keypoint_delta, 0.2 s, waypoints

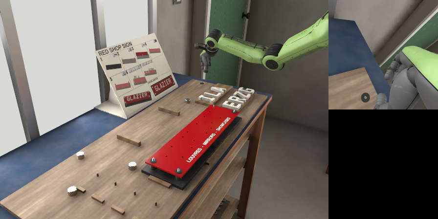R 211 500 1426, 0 100 0, -8 0 100, 18, tips 17 24 106, 17 70 108, 7 43 74, -10 40 66. Base. Camera 579, 0 45 89, 100 -1 0

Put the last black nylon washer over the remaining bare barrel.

R500500500501500496500500505t500500500i500500500m500500500r500500500 B500500500
